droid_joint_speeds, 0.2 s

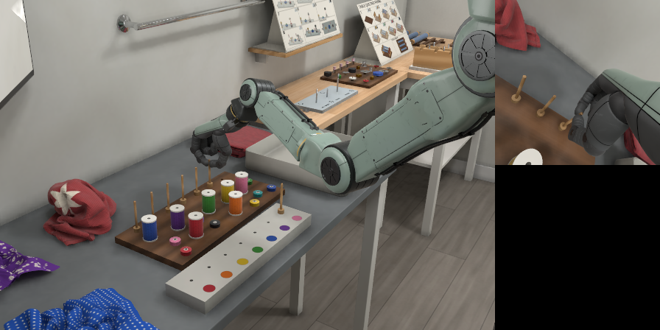R joints -4 40 67 16 -69 -24, 818 125 74, 5 3 -100, 89 46 6, 0, tips 22 45 128, 25 64 130, 8 53 82, -14 48 73. Torso joints 570. Base. Camera -435 684 701, 80 -43 -41, -47 -88 1

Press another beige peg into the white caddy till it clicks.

[0.01, 0.00, 0.08, 0.00, -0.07, 0.02, 1.00, 0.000, 0.000, 0.000, 0.000, 0.000, 0.000, 0.000, 0.000, -0.008, 0.000, 0.005, -0.007, 0.000, 0.000, 0.000, 0.00]
